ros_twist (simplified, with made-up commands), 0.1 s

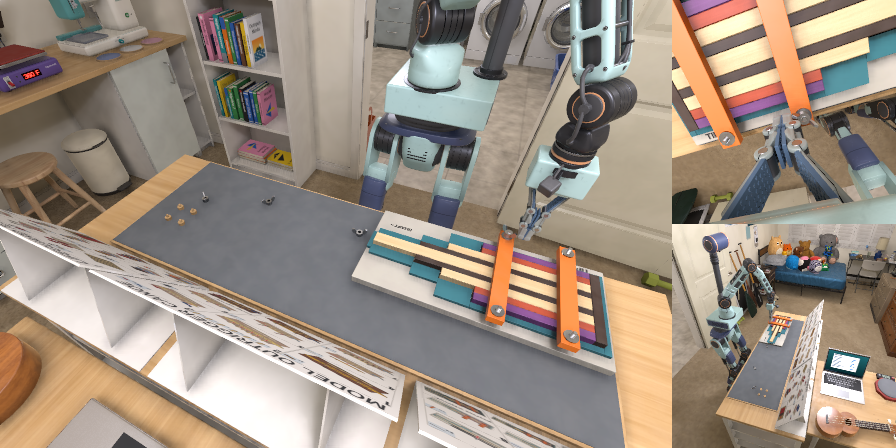R 339 307 103, 0 0 -100, -4 -100 0, 0. Base. Camera 949 151 610, -64 -31 -71, -42 91 -1

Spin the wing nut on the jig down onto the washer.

twist: {linear: {x: 0.068, y: -0.123, z: -0.001}, angular: {x: 0.00, y: 0.00, z: 0.00}}
gripper: {position: 0.000}
cmd_vel: {linear: {x: 0.000, y: 0.000}, angular: {z: 0.00}}
